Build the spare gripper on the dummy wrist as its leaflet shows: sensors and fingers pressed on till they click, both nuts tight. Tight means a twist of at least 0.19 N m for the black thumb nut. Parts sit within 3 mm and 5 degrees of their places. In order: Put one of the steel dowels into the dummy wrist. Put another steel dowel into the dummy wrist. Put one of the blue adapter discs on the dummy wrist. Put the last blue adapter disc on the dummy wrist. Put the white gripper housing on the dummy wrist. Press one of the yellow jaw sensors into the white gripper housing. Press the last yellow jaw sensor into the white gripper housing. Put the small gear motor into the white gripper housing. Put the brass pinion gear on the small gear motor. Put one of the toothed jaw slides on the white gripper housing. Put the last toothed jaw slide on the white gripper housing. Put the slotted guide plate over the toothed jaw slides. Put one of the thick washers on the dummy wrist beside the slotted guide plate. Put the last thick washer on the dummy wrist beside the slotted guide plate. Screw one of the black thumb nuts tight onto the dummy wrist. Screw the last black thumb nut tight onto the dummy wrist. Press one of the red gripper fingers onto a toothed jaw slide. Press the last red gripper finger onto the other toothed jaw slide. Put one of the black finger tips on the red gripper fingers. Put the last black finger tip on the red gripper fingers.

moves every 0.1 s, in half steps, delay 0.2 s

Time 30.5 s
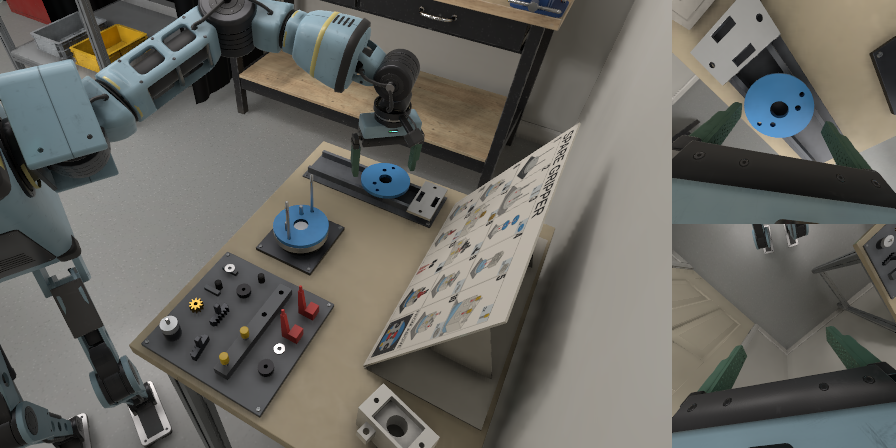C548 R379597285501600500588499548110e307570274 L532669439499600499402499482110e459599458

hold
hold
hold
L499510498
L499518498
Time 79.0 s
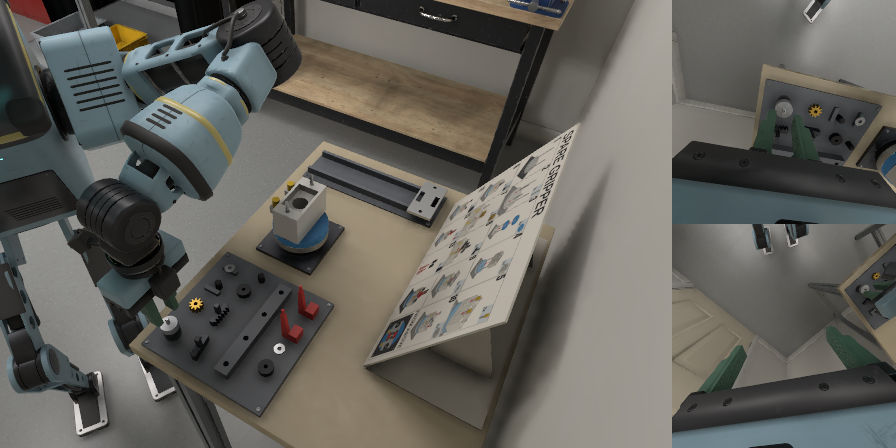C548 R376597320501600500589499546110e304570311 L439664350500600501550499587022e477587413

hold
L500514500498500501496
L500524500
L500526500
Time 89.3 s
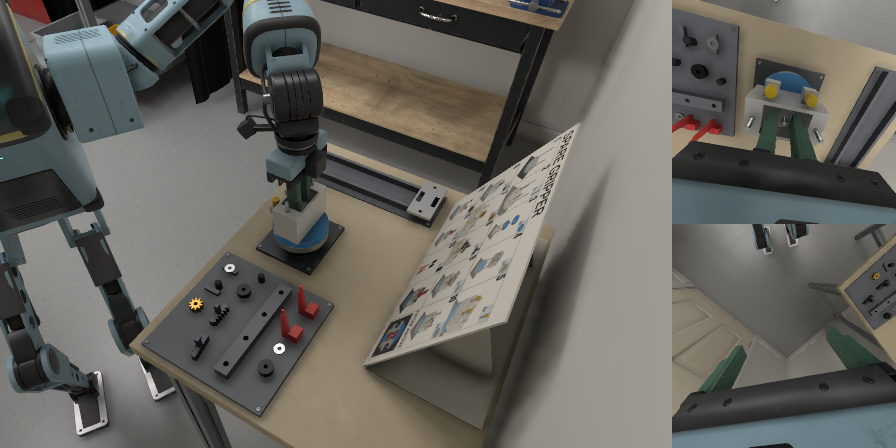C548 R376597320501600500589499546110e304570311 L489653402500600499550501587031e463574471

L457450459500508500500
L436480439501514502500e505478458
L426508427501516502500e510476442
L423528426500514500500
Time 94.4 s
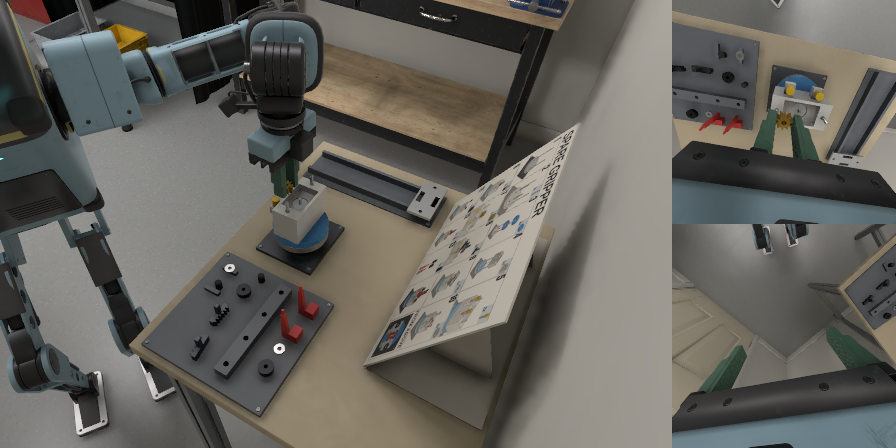C548 R376597320501600500589499546110e304570311 L485642398499600500553501585021e476605473

L509528508
L501516502
hold
hold
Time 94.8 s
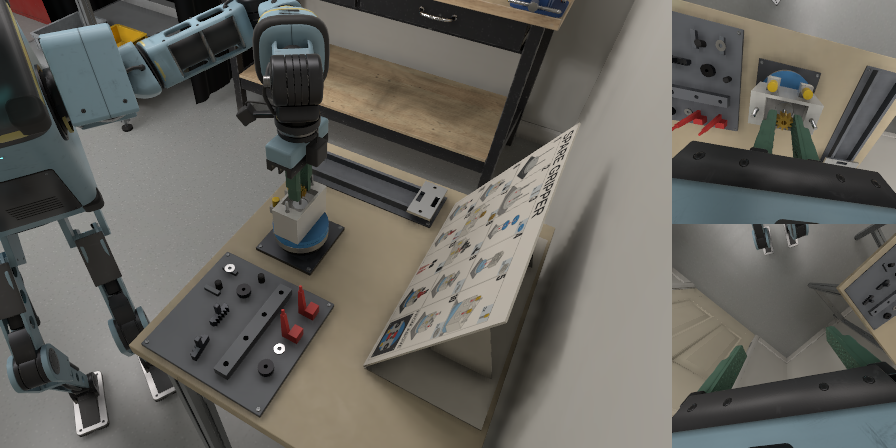C548 R376597320501600500589499546110e304570311 L489650401499600500551501586021e473601476

hold
hold
L501502497499498498500
L501506497
L500512500
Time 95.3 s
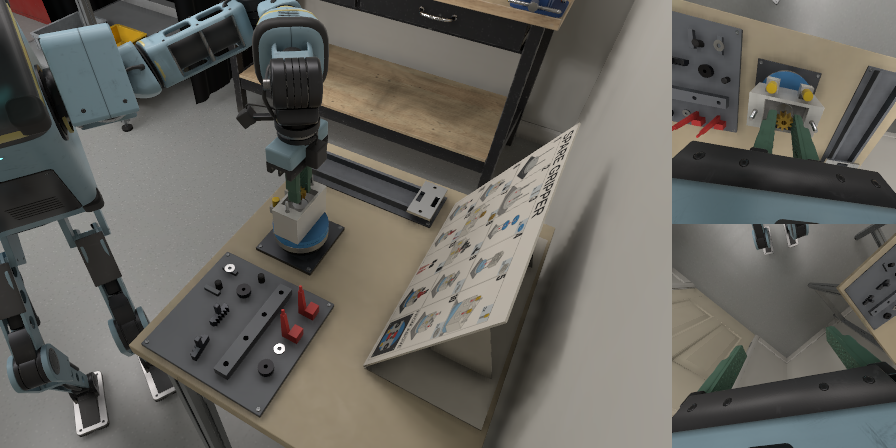C548 R376597320501600500589499546110e304570311 L489650401499600499551501586021e473601477

L500514500
L500510500499500498500
hold
hold
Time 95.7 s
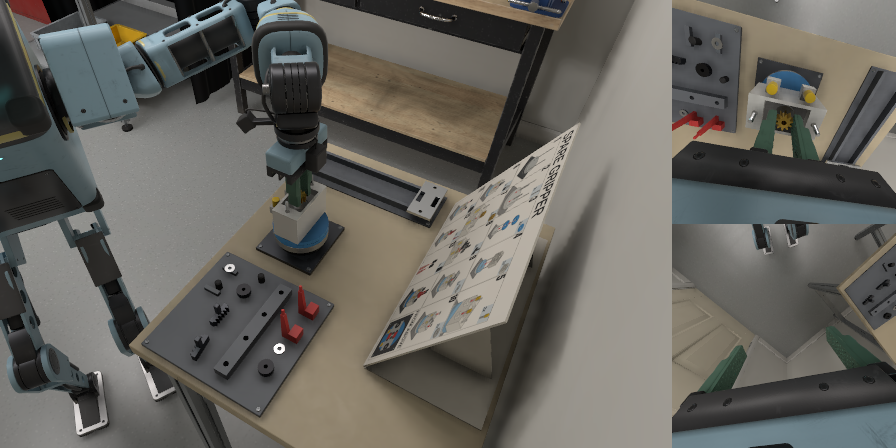C548 R376597320501600500589499546110e304570311 L489652401500600499550501587021e472601477

hold
L500504500
L500510500
L500510500
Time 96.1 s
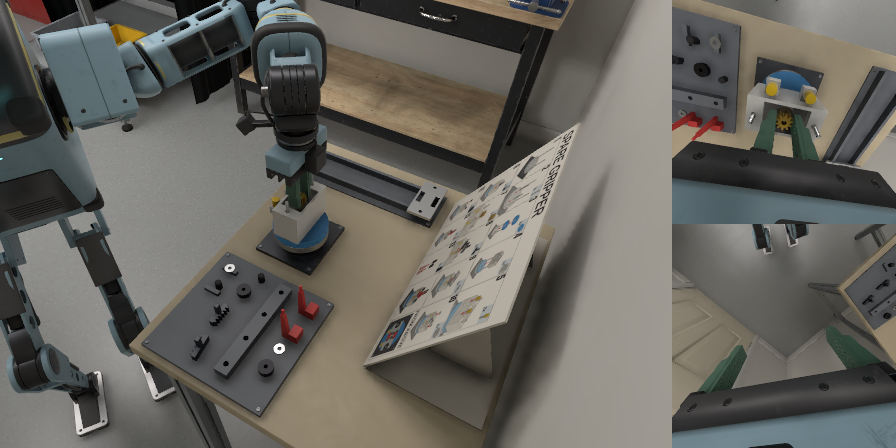C548 R376597320501600500589499546110e304570311 L489653401500600499550501587021e472601477

L500508500
hold
hold
hold
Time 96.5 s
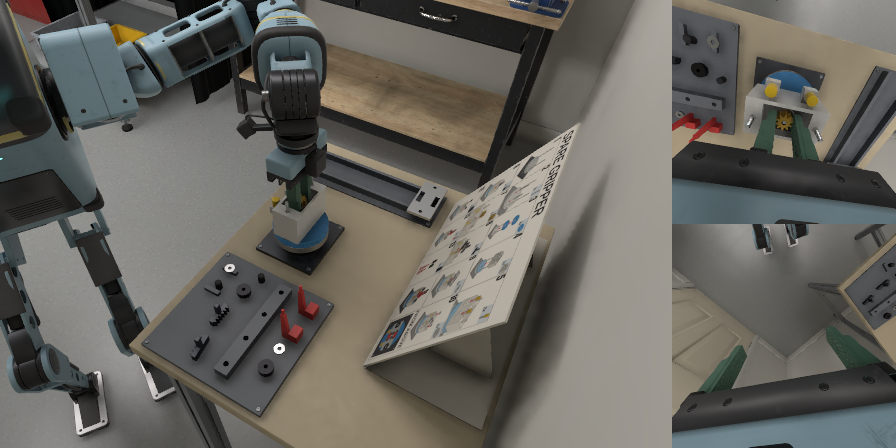C548 R376597320501600500589499546110e304570311 L489654401500600499550501587021e472601477

L500502500500500500510
L500502500500500500508
hold
hold
hold
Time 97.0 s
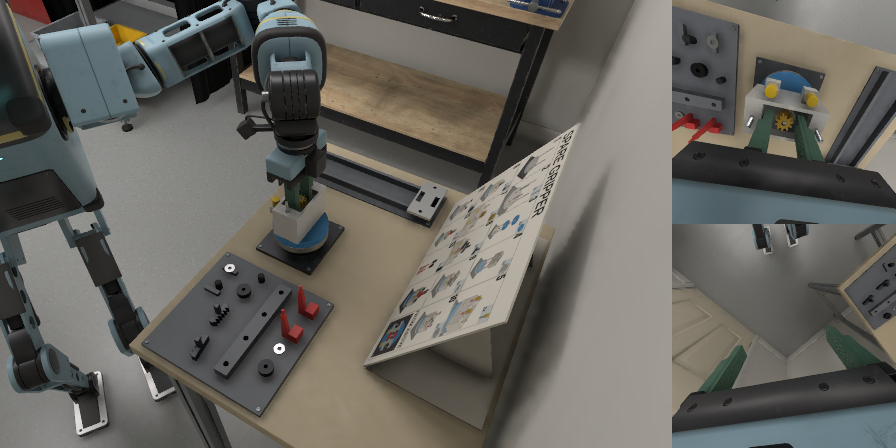C548 R376597320501600500589499546110e304570311 L489655401500600499550501587029e472601477

hold
L500484500
L500464500501500502500
L496442493501492502500
L489430485501484502500
L484448478500478500500
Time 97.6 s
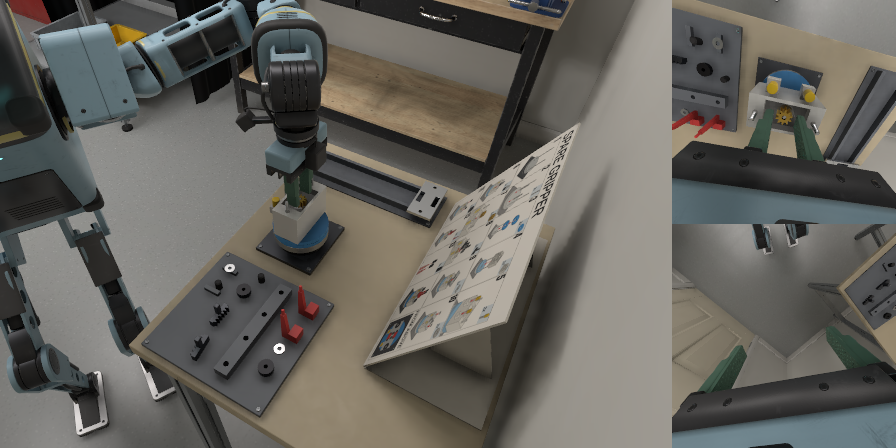C548 R376597320501600500589499546110e304570311 L488647401500600499548501588029e473601476

L484476476500474500500e523530467
L481494475501472502500e511496475
L479498473501472502500e501468485
L479496473500474500500e496452482
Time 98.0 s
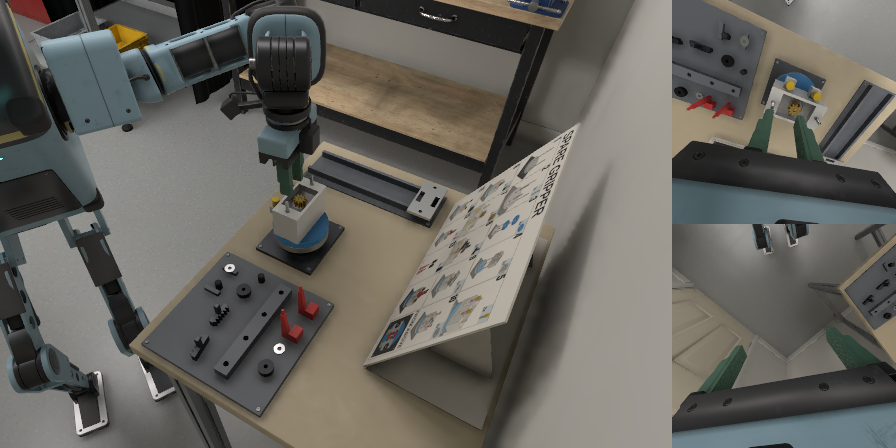C548 R376597320501600500589499546110e304570311 L485640396499600500532501595029e477606470

L480494471500474500500e494448483
L472506461500460500500
L456526436500436500500
L442546418498418501500
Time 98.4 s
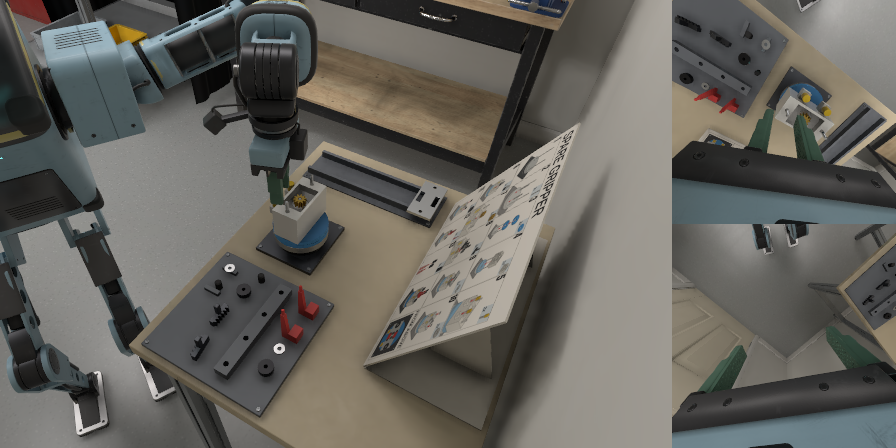C548 R376597320501600500589499546110e304569311 L480640389500600500508500600029e476593465

L435558412498412501500
L436562414498412501500
L438564413498412501500
L445562421498420501500e482468388
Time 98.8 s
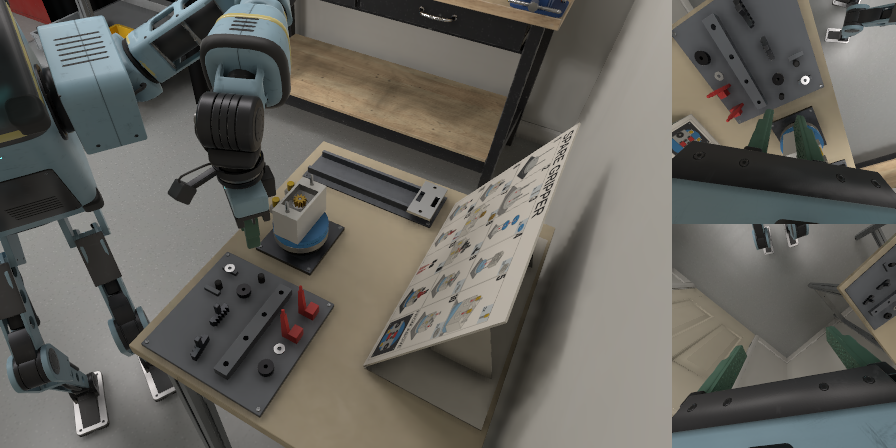C548 R376597320501600500589499546110e304569311 L467652371500600501448499585029e473575445

L454558437498436501500e496500411
L472550459496456501500e509522444
L487536481496478499500e515526474
L499522496e513520494
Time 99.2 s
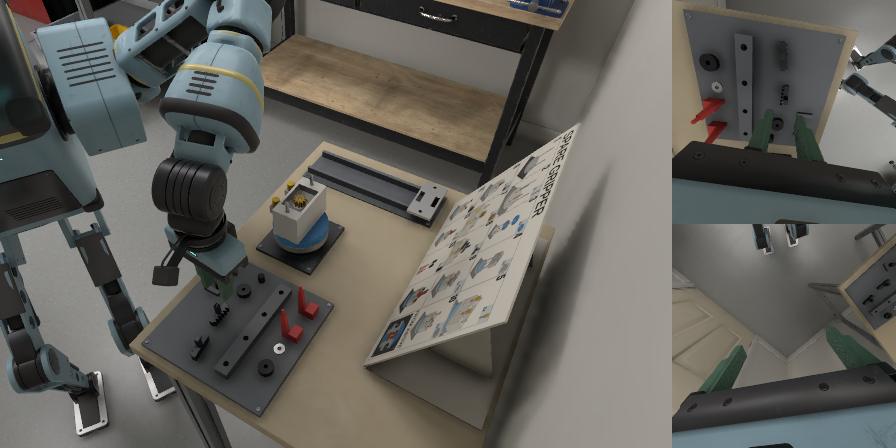C548 R376597320501600500589499546110e304570311 L457664358499600501415499552029e471573425

hold
hold
L500500500500500500500
L500500500
